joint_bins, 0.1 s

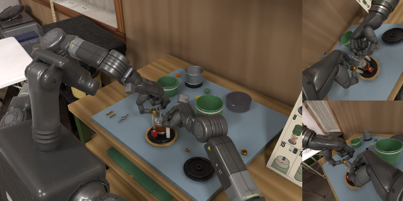R joints 85 52 -60 121 -80 47 -125, 432 -19 105, -37 73 -57, 89 46 1, 0, tips 19 40 105, 19 54 105, 6 44 71, -10 41 63, -21 39 58. L joints 129 35 -88 122 84 -76 66, 439 34 107, 0 0 -100, -90 43 0, 11, tips 18 -28 106, 17 -66 108, 7 -43 73, -10 -40 62, -21 -38 57. Torso joints 150. Base. Camera -84 -587 745, 52 62 -59, 74 -67 -6

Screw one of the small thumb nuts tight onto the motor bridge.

128 128 128 128 128 128 128 1 128 128 128 128 128 128 128 128 128 128 128 128 128 128 128 132 119 125 127 128 114 157 30 128 128 128 128 128 128 128 128 128 128 128 129 128 128 128 128 128 128 128
